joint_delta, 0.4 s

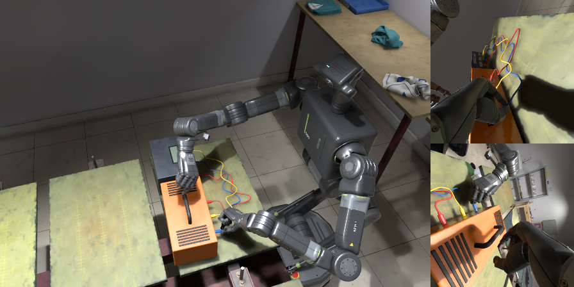R joints 81 -1 -42 51 74 -77 -79, 628 80 206, 50 17 -85, -31 95 1, 17, tips 15 24 124, 15 70 126, 6 43 74, -10 40 66, -21 39 59. L joints 33 47 -26 112 72 -63 -67, 497 200 54, 60 0 -80, 0 100 0, 0, tips 16 -40 124, 16 -55 125, 6 -44 68, -10 -41 60, -22 -41 54. Torso joints 302. Base. Camera 712 876 1286, -17 -66 -73, -97 25 1

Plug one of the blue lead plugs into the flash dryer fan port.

R500500500501500500501499t500500500i501500500m501500500r500500499l500500500 L500500500500500500500510t500511501i499490501m500500504r500502505l500502505 B500500500
